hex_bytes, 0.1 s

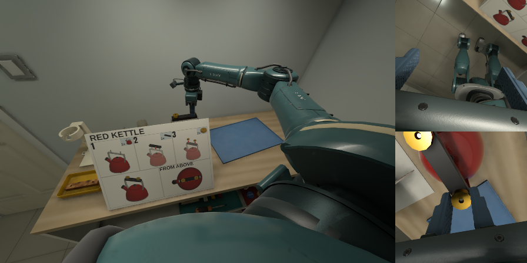R -25 373 537, -1 100 1, 6 -1 100, 25. L -363 66 66, 0 100 0, 82 0 57, 110. Base. Head -34 43. Camera 565, 0 68 73, 100 0 0

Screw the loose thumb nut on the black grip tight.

7FF7FF826800800800FFF800800800800800800000800800800800800
